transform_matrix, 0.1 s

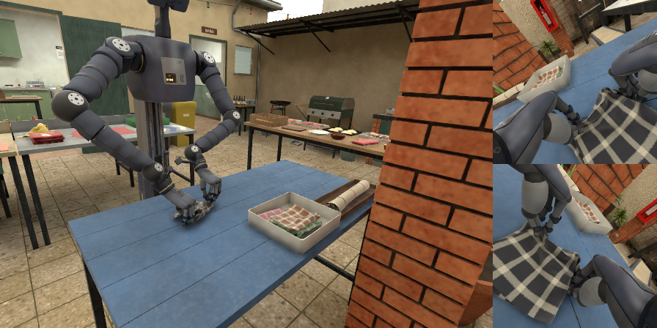R 442 -221 15, 3 1 -100, 86 51 3, 0, tips 14 41 124, 22 49 125, 3 47 126, -13 47 122, -28 49 109. L 426 -85 41, 15 -14 -98, -99 -10 -14, 0, tips 16 -36 125, 21 -50 126, 9 -51 127, -13 -47 121, -27 -49 109. Base. Camera 1106 -750 529, -56 76 -32, 79 61 4
right matrix: -0.513 0.858 0.032 0.442 0.858 0.513 0.014 -0.221 -0.005 0.035 -0.999 0.015; gripper: 0.000; thumb: 0.014 0.041 0.124; index: 0.022 0.049 0.125; middle: 0.003 0.047 0.126; ring: -0.013 0.047 0.122; little: -0.028 0.049 0.109
left matrix: 0.076 -0.986 0.148 0.426 -0.986 -0.096 -0.136 -0.085 0.149 -0.135 -0.980 0.041; gripper: 0.000; thumb: 0.016 -0.036 0.125; index: 0.021 -0.050 0.126; middle: 0.009 -0.051 0.127; ring: -0.013 -0.047 0.121; little: -0.027 -0.049 0.109
base: 0.000 0.000 0.000

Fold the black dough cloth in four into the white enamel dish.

right matrix: -0.513 0.858 0.031 0.442 0.858 0.513 0.013 -0.221 -0.005 0.034 -0.999 0.015; thumb: 0.021 0.080 0.101; index: 0.018 0.026 0.113; middle: 0.006 0.035 0.119; ring: -0.013 0.048 0.122
left matrix: 0.076 -0.986 0.147 0.426 -0.986 -0.096 -0.136 -0.085 0.148 -0.135 -0.980 0.041; thumb: 0.021 -0.078 0.101; index: 0.018 -0.027 0.114; middle: 0.005 -0.037 0.119; ring: -0.013 -0.047 0.122
